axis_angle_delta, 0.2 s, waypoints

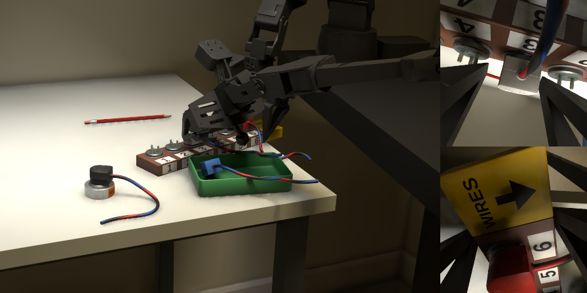R 346 -222 18, 14 8 -99, -48 88 1, 60. L 469 -155 45, 39 -68 -62, 87 50 -1, 44. Camera 698 930 451, -23 -90 -36, -97 23 3

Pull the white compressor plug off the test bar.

right position: 0.0 0.0 0.0; rotation: -0.17 0.25 0.95 0.1; gripper: 5.5
left position: 0.2 -0.2 -0.4; gripper: 4.4
